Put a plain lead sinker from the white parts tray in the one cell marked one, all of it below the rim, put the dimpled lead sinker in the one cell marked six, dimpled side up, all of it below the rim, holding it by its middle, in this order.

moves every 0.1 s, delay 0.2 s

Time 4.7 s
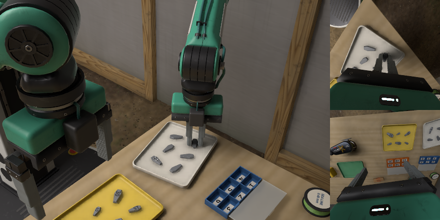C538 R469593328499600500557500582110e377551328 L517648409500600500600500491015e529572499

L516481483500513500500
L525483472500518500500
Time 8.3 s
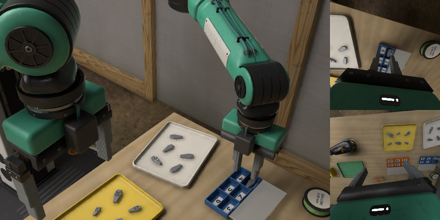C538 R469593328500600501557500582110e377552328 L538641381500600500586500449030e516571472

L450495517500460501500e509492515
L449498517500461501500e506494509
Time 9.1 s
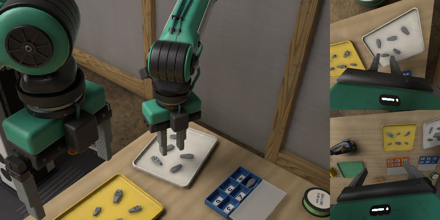C538 R469593328499600500557500582110e377552328 L498639394501600500584500555030e522566482

hold
hold
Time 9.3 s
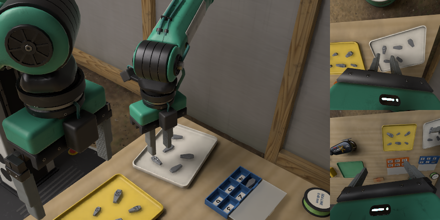C538 R469593328500600500557500582110e377552328 L495640395500600500579500562030e522567482

hold
L499499502
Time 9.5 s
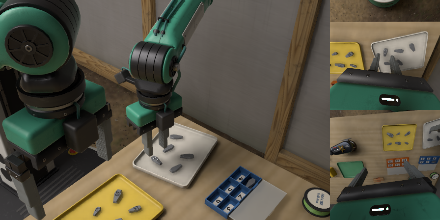C538 R469593328499600500557500582110e378552328 L494640395500600500578500562030e522567482

L499500502
L500508501
L501516501
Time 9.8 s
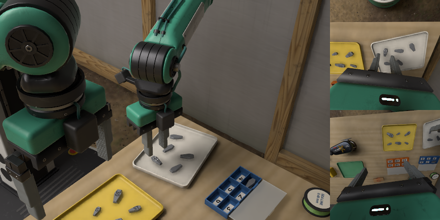C538 R469593328499600500557500582110e377552328 L494640395500600500578500562030e522567482

L501518501e498508497
L500514502499501499500
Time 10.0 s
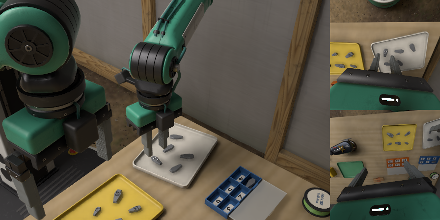C538 R469593328500600500557500582110e377552328 L494644395500600500578500562030e522570482

L499509501
L500506502500500500500
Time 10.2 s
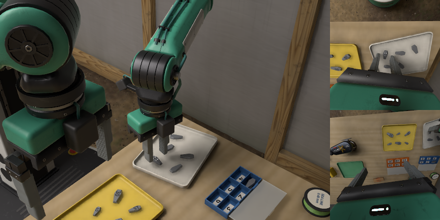C538 R469593328499600500557500582110e377551328 L495647395500600500578500562030e522570481

hold
hold
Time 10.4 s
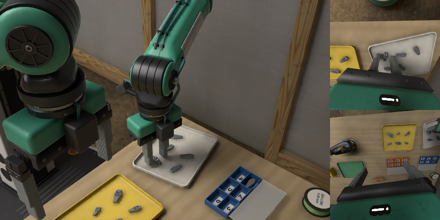C538 R469593328499600500557500582110e377551328 L495649395500600500579500562030e521571481

L499499501500500500482
hold
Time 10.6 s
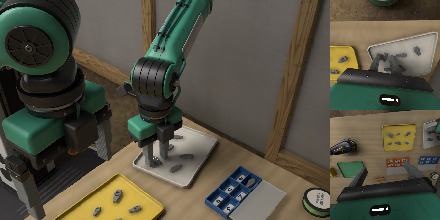C538 R469593328499600500557500582110e377551328 L495649395500600500578500562030e521571481

hold
hold
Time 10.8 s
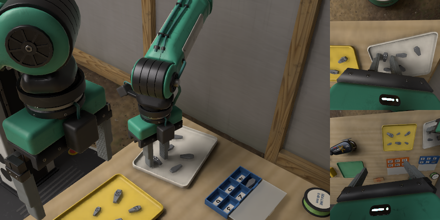C538 R469593328499600500557500582110e377551328 L494649395500600500578500562015e521571481

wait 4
L501499501
hold
hold
